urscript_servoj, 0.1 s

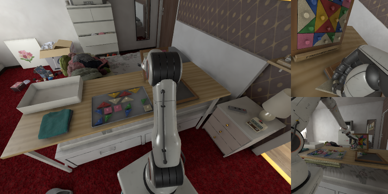R joints 25 29 94 -59 45 69, 641 -369 95, 1 -3 -100, 31 -95 3, 6, tips 22 53 176, 33 81 178, 9 79 178, -14 58 85, -31 57 77. Torso joints 460. Base. Camera 11 115 728, 60 -35 -72, -50 -86 0
servoj([0.4361, 0.4987, 1.6446, -1.0293, 0.7839, 1.1976])
rq_move(243)
set_thumb([0.022, 0.053, 0.176])
set_index([0.033, 0.081, 0.178])
set_middle([0.009, 0.079, 0.178])
set_ring([-0.014, 0.058, 0.085])
set_little([-0.031, 0.057, 0.077])
set_torso([0.460])
set_base([0.000, 0.000, 0.0000])

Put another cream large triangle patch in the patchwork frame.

servoj([0.5212, 0.5487, 1.5705, -0.9916, 0.7390, 1.1166])
rq_move(255)
set_thumb([0.022, 0.056, 0.175])
set_index([0.033, 0.080, 0.177])
set_middle([0.009, 0.077, 0.177])
set_ring([-0.014, 0.058, 0.086])
set_little([-0.030, 0.057, 0.077])
set_base([0.000, 0.000, -0.0001])
